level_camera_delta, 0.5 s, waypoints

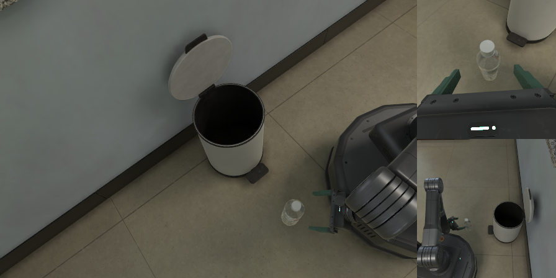R 214 1085 201, -69 70 17, 24 0 97, 110. Camera 1332, -13 90 41, 99 14 0

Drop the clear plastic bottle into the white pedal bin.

R482525505
